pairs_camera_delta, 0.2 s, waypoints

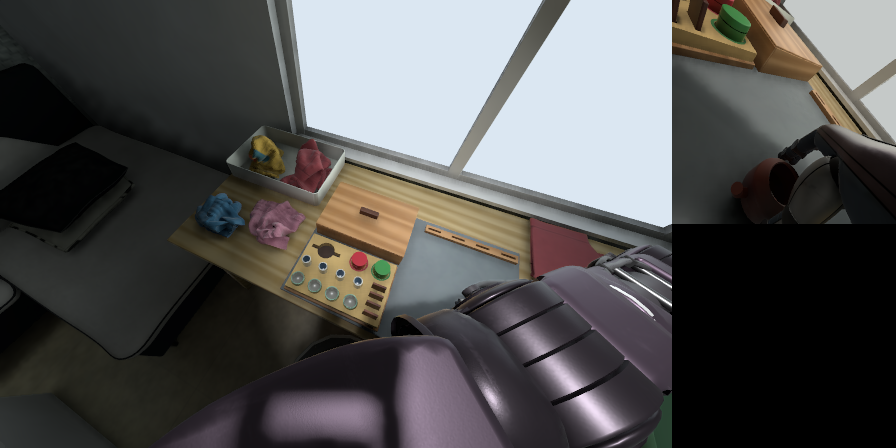R 374 291 673, 0 53 85, -7 -84 53, 69, tips 13 -3 104, 20 76 108, 5 81 105, -8 34 56, -18 33 51. Base. Head -21 57. Camera 1509, 0 -54 -84

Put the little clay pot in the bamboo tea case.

position x=+0 y=+0 z=+0 grip=-3 thumb thumb_x=+0 thumb_y=+5 thumb_z=+0 index index_x=+0 index_y=+6 index_z=-2 middle middle_x=+0 middle_y=-3 middle_z=+0 ring ring_x=+1 ring_y=+0 ring_z=+0 little little_x=+0 little_y=+0 little_z=+0 | base forward=+0 left=+0 turn_left=+0.0 | head pan=+0.1 tilt=+0.0
